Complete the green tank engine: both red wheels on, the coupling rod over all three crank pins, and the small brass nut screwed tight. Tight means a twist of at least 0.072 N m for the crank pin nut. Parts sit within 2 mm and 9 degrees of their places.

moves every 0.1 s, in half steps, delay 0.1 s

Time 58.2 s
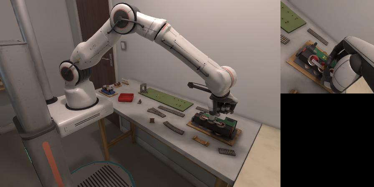C525 R592611411501600502564498576000t525551654i527580656m509564589r486560580l469559572e489495407

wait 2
Rt501504498i501496498m500500502r500500501l500500501
Rt500496500i501504500m500500503r500499503l500499502
Rt498495500m500499504r500499504l501499503
Rt494497500i505503500m500499504l501499503
Rt490501500i509499500r500500503l501500503
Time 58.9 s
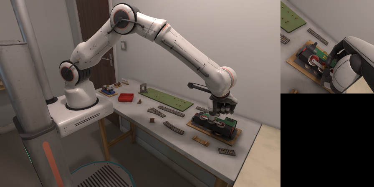C525 R592611411501600502564498576005t524547654i528583656m509563593r486559583l469558575e489495407

Rt489505500i511495500m500500502
Rt492506500i506495500m500500502r500499502
Rt499508500i500493499l500499501
Rt506510498i495491497m500500502r500500502
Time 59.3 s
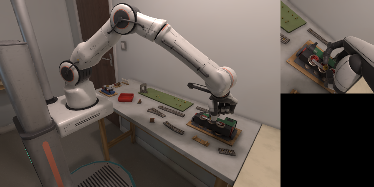C525 R592611411501600502564498576000t511552654i539579656m509563596r486559586l469558577e489495407

Rt509511497i494489496l501500501
Rt508506498i494492496r500500501l501500501
Rt509506497m500500501
Rr500500501
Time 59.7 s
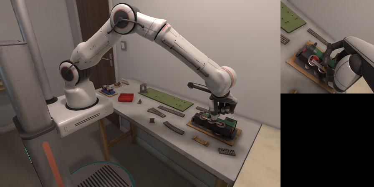C525 R592611411501600502564498576000t514555655i536577657m509563598r486559588l470557579e489495407

Rt510507495i495492494
Rt511508495i495492494l500500501
Ri495492494
Rt509510494i496491494
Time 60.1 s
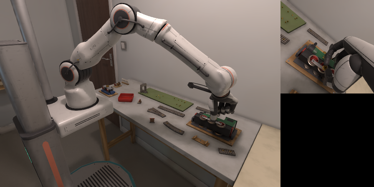C525 R592611411501600502564498576000t521552656i531579657m509563598r486559589l469557580e489495407

Rt508510494m500500501
Ri499490495
Rt502499499i498501499
Rt501496499i499504499
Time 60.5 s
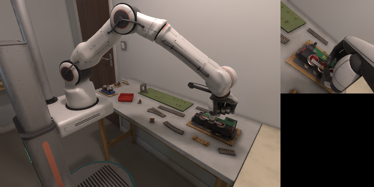C525 R592611410501600502564498576000t525551655i526580657m509563599r486559589l469557580e489495407

Rt500495499i500505499
R497500501t496496500i503504500
Rt491500500i509500500
Rt488504500i512496500
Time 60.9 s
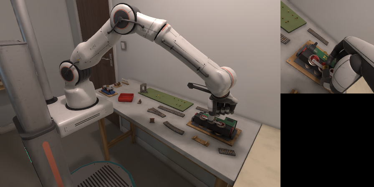C525 R592611411501600502564498576006t523547654i528585656m509563599r486559589l469557580e489495407

Rt489506500i509494500
Rt496507500i503493500
Rt503509499i497491498
Rt508511497i494489496
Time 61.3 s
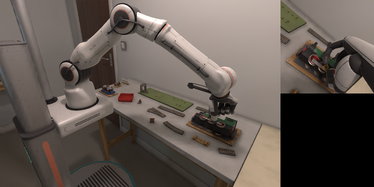C525 R592611411501600502564498576000t513555654i538577656m509563599r486559589l469557580e489495407

Rt509507498i494491496
hold
Rt509506497i494492495
Rt509507496
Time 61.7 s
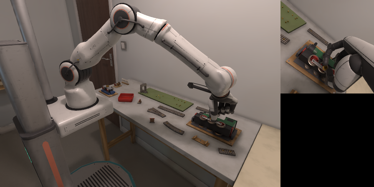C525 R592611411501600502564498576000t515555655i536577657m509563599r486559589l469557580e489495407

Rt510507495i495492494
Rt510508495i495492494
Rt510509494i495491494
Rt509510494i496491494
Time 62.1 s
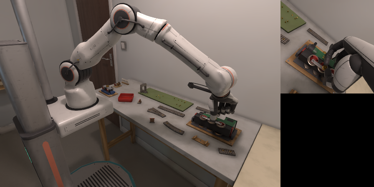C525 R592611411501600502564498576000t521552656i531579657m509563599r486559589l469557580e489495407

hold
Rt503500498i498500499
Rt501497499i499503499
Rt500495499i499505499
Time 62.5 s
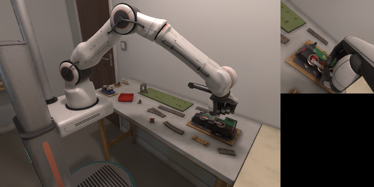C525 R592611411501600502564498576000t526551654i526581656m509563599r486559589l469557580e489495407

Rt498495500i502504500
Rt493499500i507501500
Rt488503500i511497500
Rt488506500i511494500
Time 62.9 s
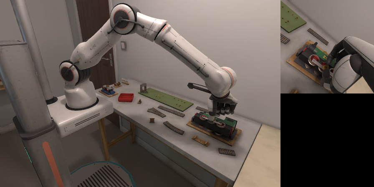C525 R592611411501600502564498576005t521547654i531584656m509563599r486559589l469557580e489495407

Rt493507500i506494500
Rt500508499i499493498
Rt506510498i494490497
Rt508510497i493490496
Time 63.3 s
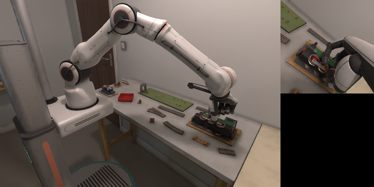C525 R592611411501600502564498576000t513556654i538576656m509563599r486559589l469557580e489495407

Rt508506498i494492496
Rt509506497
Rt509506496
Rt509507496i495492494
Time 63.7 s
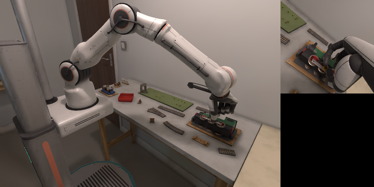C525 R592611411501600502564498576000t515554655i535578658m509563599r486559589l469557580e489495407

Rt510508495i495492494
Rt511508495i495492494
Rt510509494i496491494
Rt508510494
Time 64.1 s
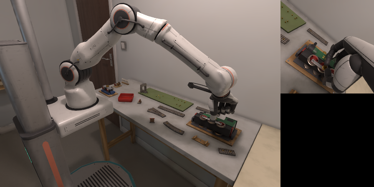C525 R592611410501600502564498576000t523551656i528580657m509563599r486559589l469557580e489495407

Ri499491495
Rt501498499i499502500
Rt501495499i500505500
Rt500495500
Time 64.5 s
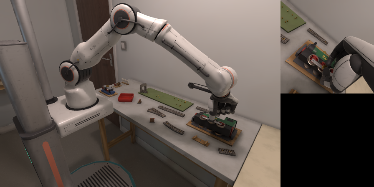C525 R592611410501600502564498576000t525551654i526580656m509563599r486559589l469557580e489495407

Rt495497500i504503500
Rt489501500i509499500
Rt487505500i512495500
Rt490507500i508494500
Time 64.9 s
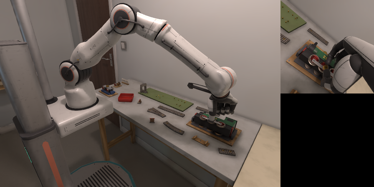C525 R592611411501600502564498576004t518548654i533584657m509563599r486559589l469557580e489495407

Rt498507500i503493499
Rt505509498i497491497
Rt509510497i494489496
Rt508506498i494492496
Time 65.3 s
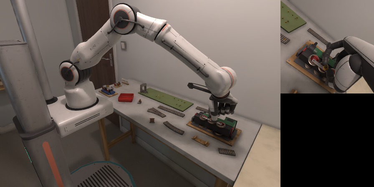C525 R592611411501600502564498576000t514556654i538576657m509563599r486559589l469557580e489495407

hold
Rt509506497i494492495
Rt509507496i494492494
Rt510507495i494492494
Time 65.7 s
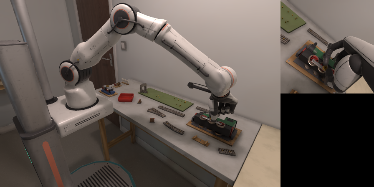C525 R592611411501600502564498576000t516553656i534578658m509563599r486559589l469557580e489495407

Rt510508495
Rt509510494i496491494
Rt507510494
Rt507511494
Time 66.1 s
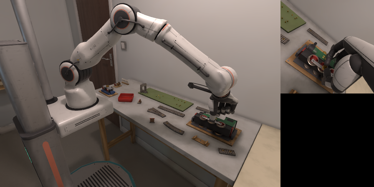C525 R592611411501600502564498576000t523551656i528580657m509563599r486559589l469557580e489495407

Rt502499499i498501500
Rt501496499i498504499
Rt500495499i499505499
Rt497496500i502504500
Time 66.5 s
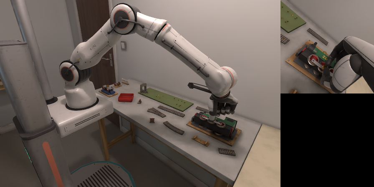C525 R592611411501600502564498576002t526549655i526582656m509563599r486559589l469557580e489495407

Rt492500500i508500500
Rt488504500i512496500
Rt488506500i510494500
Rt494507500i504494500
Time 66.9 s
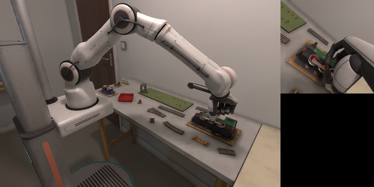C525 R592611411501600502564498576000t513550654i538581656m509563599r486559589l469557580e489495407

Rt502508499i498492498
Rt508510497i494490496
Rt509510497i494490496
Rt509506498i495492496
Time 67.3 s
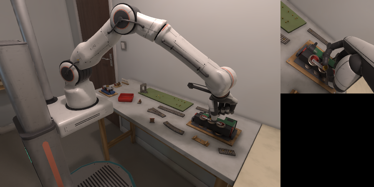C525 R592611411501600502564498576000t514556655i537577657m509563599r486559589l469557580e489495407

Rt509506497i495492495
Rt509506496i494492494
Rt509507496
Rt510508495i495491494
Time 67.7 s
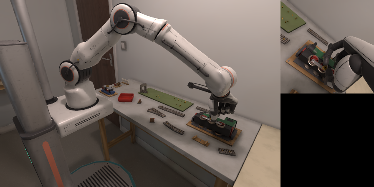C525 R592611411501600502564498576000t517553656i533579657m509563599r486559589l469557580e489495407

R496502500t510509494i495491494
Rt510509494
hold
Rt506511494i500491495
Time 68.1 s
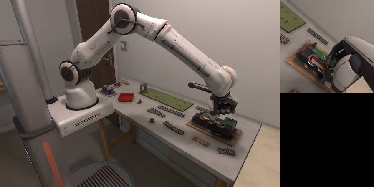C525 R592611410501600502564498576000t524551656i527580657m509563599r486559589l469557580e489495407

Rt502498499i499503500
Rt501495499i499505500
Rt499495500i501505500
Rt494497500i506502500
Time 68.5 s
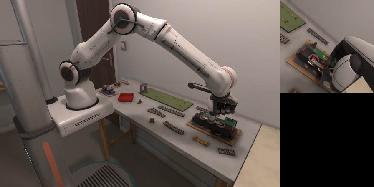C525 R592611411501600502564498576003t526548655i526583657m509563599r486559589l469557580e489495407

Rt488502500i510498500
Rt487505500i511495500
Rt491507500i507494500
Rt499508499i501493498
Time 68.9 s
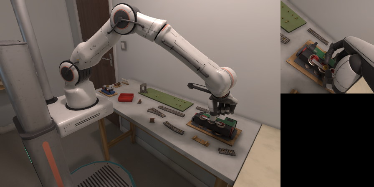C525 R592611411501600502564498576000t512551655i538580657m509563599r486559589l469557580e489495407

Rt506510498i495491497
Rt509510496i494489495
Rt508506498i494491496
Rt509506497i495492495
